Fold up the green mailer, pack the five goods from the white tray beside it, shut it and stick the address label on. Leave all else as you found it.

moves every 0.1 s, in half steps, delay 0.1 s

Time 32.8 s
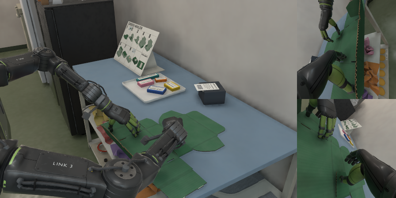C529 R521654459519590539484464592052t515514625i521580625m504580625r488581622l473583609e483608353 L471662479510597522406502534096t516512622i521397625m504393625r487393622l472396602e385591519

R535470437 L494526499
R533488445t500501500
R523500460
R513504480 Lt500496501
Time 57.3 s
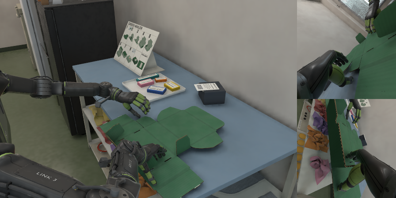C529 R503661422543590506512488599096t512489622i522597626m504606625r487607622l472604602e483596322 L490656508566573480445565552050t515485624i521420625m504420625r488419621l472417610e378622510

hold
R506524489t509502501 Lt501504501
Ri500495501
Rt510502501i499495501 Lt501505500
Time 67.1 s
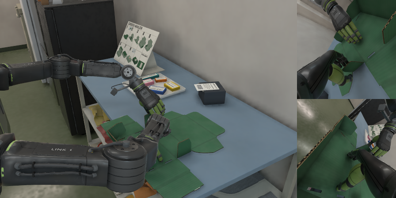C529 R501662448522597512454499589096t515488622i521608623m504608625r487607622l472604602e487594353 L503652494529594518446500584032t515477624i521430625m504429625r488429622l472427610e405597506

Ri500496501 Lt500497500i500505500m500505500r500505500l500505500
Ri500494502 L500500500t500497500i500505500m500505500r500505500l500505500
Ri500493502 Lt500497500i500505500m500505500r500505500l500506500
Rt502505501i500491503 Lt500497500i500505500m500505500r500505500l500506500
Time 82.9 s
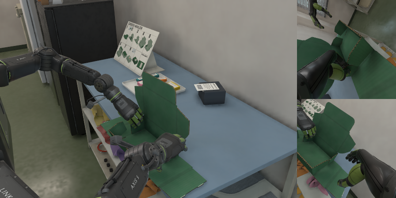C529 R512634404512591539556462573076t515501625i521592626m504592625r488592622l473591609e469585296 L483654481541588524449501586000t516460623i522448626m504449626r487450621l473451609e386591518

R479526444502530522500t500501500i500501500m499500500
R479526444503530524500t500506500i500498500m500498500
R478526446503530524500t500501500m500499500
R478528446503530524500t500506500i500497500m500498500
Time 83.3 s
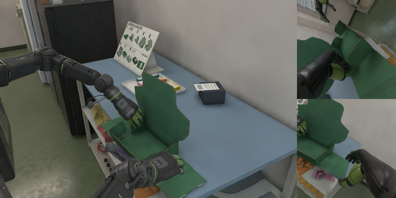C529 R507641390504592539579473556068t515506625i521590626m504588625r488589622l473590609e459585286 L483654481541588524449501586000t516460623i522448626m504449626r487450621l473451609e386591518

R478528446502530522500t500499500m500501500
R481536450504528522500m500501500
R484554458505528521500t500497500 Lt495469484m501517489r501505498l500501500
R492574471507528517500
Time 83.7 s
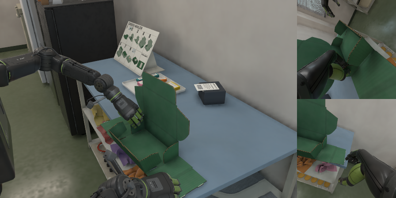C529 R503647380498591541591485538066t515507625i521588626m504588625r488589622l473590609e454585282 L483654481541588524449501586000t516460623i522448626m504449626r487450621l473451609e386591518

R500592487509526514500
R503594499511520510500
R500576504508514506500
R499548502504510505500 L494514503
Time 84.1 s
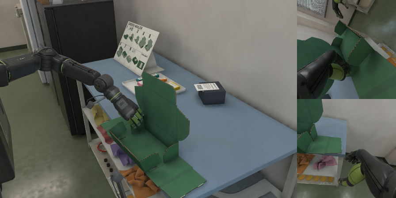C529 R503668376496587549598494519068t515506625i521588626m504588625r488589622l473590609e457591286 L483654481541588524449501586000t516460623i522448626m504449626r487450621l473452609e386591518

R499518502e511506510
R499502502
hold
hold
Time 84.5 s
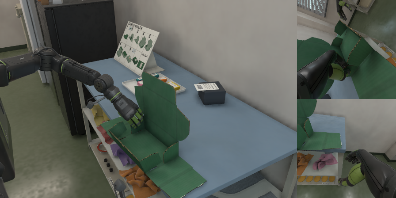C529 R503672376496587550599495516068t515506625i521588626m504588625r488589622l473590609e459592287 L483654481541588524449501586000t516460623i522448626m504449626r487450621l473452609e386591518

hold
hold
R499496502 Lt494469484i497522490l501501500
hold
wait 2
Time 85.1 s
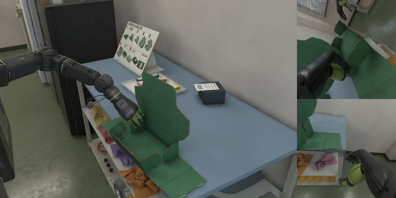C529 R503672376496587550599495516068t515506625i521588626m504588625r488589622l473590609e459591287 L483654481541588524449501586000t515460623i521448626m504450625r487450621l473452609e386591518

R501458503492494503500 Li498523489
R503418506483488502500
R513410523478482504500
R525428542477480506500
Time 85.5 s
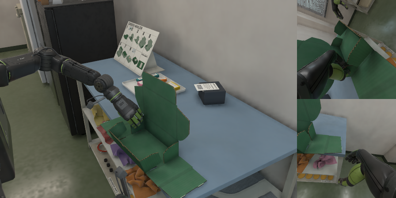C529 R504661377493590542598497522068t515506625i521588626m504588625r488589622l473590609e458588285 L483654480541588524449500586000t515461624i521449626m504450625r487451621l473452609e386591518

R542452562477480506500
R553476577479482505500e579494582
R560490585480484503500
R562490584480486503500
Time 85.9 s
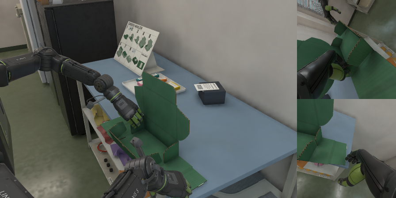C529 R513653390484595525593506535068t515506625i521588626m504588625r488589622l473590609e469586296 L483654480541588524449501586000t515461624i521449626m504450625r487451621l473452609e386591518

R561490583480486503500
R561490583481486502500
R559498582483486502500e544494615
R558508575486488502500e532498611
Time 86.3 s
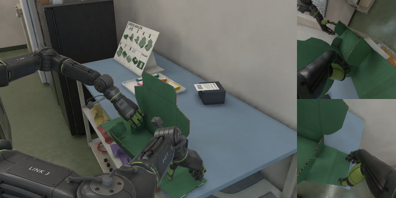C529 R528652409479597508588515544068t515506625i521588626m504588625r488589622l473590609e485584326 L483654481541588524449501586000t515461624i521449626m504450625r487451621l473452609e386591518

R548526554489492499500
R534544531
R517542511
R504526500
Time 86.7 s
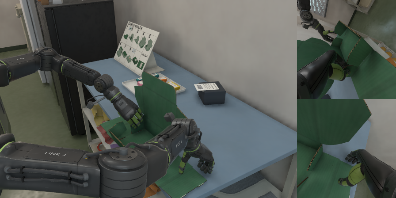C529 R535659417479598502586518547068t515506625i521588626m504588625r488589622l473590609e487588340 L483654481541588524449501586000t515461624i521449626m504450625r487451621l473452609e386591518

R490510493501502498500
R480504487500504500500
R473504482 L496512503499502502500
R472504481499504502500 L496512503499504502500
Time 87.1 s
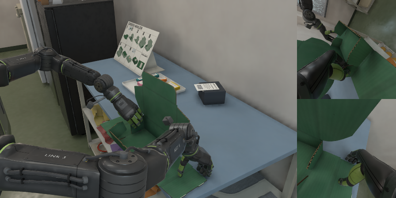C529 R532660416480598503587516546068t515506625i521588626m504590625r488589622l473590609e487588336 L483654481541588524449501586000t514461624i521449626m504450625r487451621l473452609e386591518

R472504481499504502500m499498501 L495512504501504503500r501503499l500501499
R472504481499504502500m499497501 L496512503501504503500
R472504481499504502500m499497500 L496512503499504502500
R472504481499504502500m500497500 L496512503499504502500
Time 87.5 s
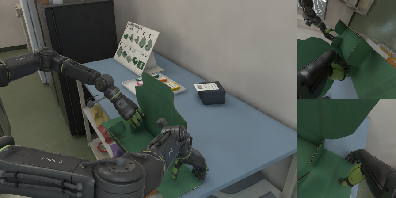C529 R527660412480598504589516544068t515506625i521588626m504589626r488589622l473590609e486588331 L483654481542588522452501588000t514461624i521449626m504450625r487450621l472453608e386591518

R472504481499504502500e498492483 L496512503501506503500
R472500481499506502500m500497500
R473472475504506502500 L497512501499502502500
R471444465509508500500
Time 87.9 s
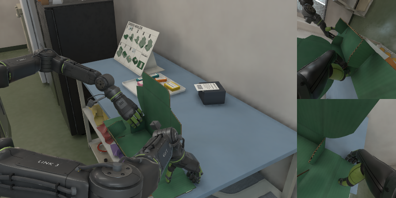C529 R522658408480598505590516541067t515505625i521588626m504587625r488589622l473590609e485585325 L483654481543588521455501589000t514461624i521449626m504450625r487450621l472453609e386592518

R457452444515512497500m500499500
R438482423521516495500m500501500
R430498410523518494500m500502500
R428504409525520495500e417506385
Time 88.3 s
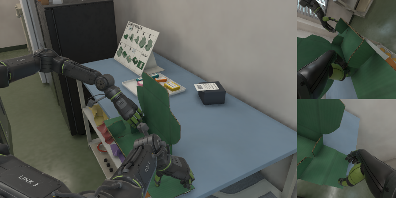C529 R511652393486597521595507532067t515505625i521588626m504587625r488589622l473590609e474585303 L483654481543588521455501589000t514461624i521449626m504450625r487450621l472453609e386593518

R430512414525520495500e411502398 Ll502500500
R436524424526520493500
R458556451523520494500
R483588480522520496500
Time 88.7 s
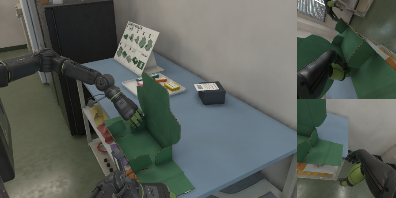C529 R499658378495591541598498517068t515505625i521588626m504588625r488589622l473590609e458587286 L483654481543588521455501589000t514461624i521449626m504450625r487450621l473452609e386592518

R497588496517516498500 L496512503
R500566500513512497500
R501534503
R499510502503502499500
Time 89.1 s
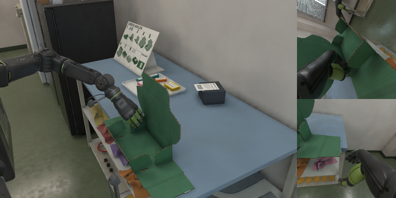C529 R499673378500587550600495509068t515505625i521588626m504588625r488589622l473590609e460592288 L483654481543588521455501589000t514461624i521449626m504450625r487450621l473452609e386592518

Lt497468484
hold
R500502504
R499522524 L495514504
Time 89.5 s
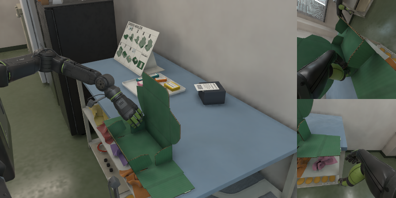C529 R499673378500586550600495508068t515505625i521588626m504588625r488589622l473590609e460593289 L483654481543588521455501589000t514461624i521449626m504450625r487450621l473452609e386592518

R498544544 L496514507
R490524549e532528539
R485484542e521506524
R485448533499502497500e510490507
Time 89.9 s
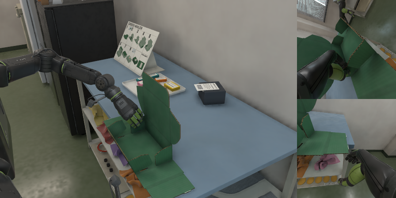C529 R497677387500586550600495508068t515505625i521588626m504588625r488589622l473590609e466598296 L483654481543588521455501589000t514461624i521449626m504450625r487450621l473452609e386592518

R486430527t500498500i500502500m500502500r500502500l500502499e504480497
R486422527499498497500e504474497 Lt498468483l500501500
R483424532498496495500i501502500
R478428538497494489500l500500501
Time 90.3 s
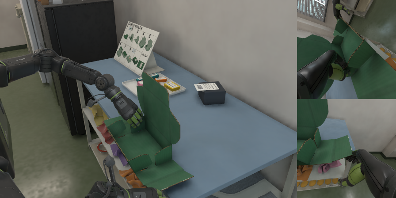C529 R495662392503587550599492508071t515504625i520590626m504590625r488591622l473592608e467594295 L483654481543588521455501589000t514461624i521449626m504450625r487450621l472453609e386592518

R474434543495494484500t500502500i501498500m500498500r500497500l500498501
R471444548493496474500t500505500
R469458551494498468500t501515500i500492501m500496500r500495500l500495501
R471468552496500464500t501526497i500486500m500492499r500496500l500497500e541536573
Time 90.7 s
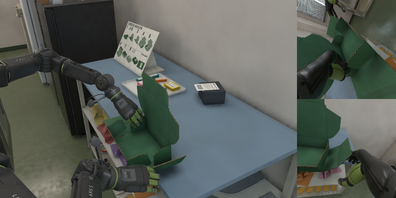C529 R490650401517587547596475510064t515509625i521588626m504588625r488587622l473588609e472596303 L483654481543588521455501589000t514461624i521449626m504450625r487450621l472453609e386592518

R471476552497502462500t502534493i500481498m500488498e540542584
R472484553498504461500t499492500i500501499m500499500
R473490552499504463500i501509500
R475494543500504470500i501513500
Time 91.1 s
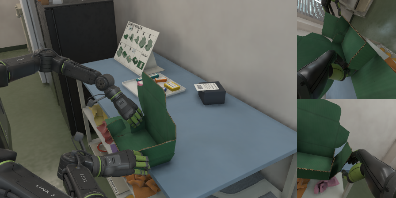C529 R485646411541579545586450508048t515519624i521581625m504582625r488585622l474583611e479607321 L483654481543588521455501589000t514461624i521449626m504450625r487450621l472453609e386592518

R481496533500504478500i501508500
R490498520500502487500t500497500
hold
hold
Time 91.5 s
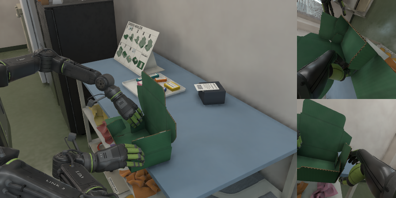C529 R483645416550574545581441506061t515510625i521588625m504584625r488585622l474583611e480612329 L483654481543588521455501589000t514461624i521449626m504450625r488451621l472453609e386592518

Ri501500500
R497500501i501499500 Lt499467484m501515491r501503499
R490500511499506497500i501498500 L496518503
R481498519498510495500t500504500i500495500m500495500r500495500 L496522503
R479498527497512492500i500488500l499496498e491540561 L496522503
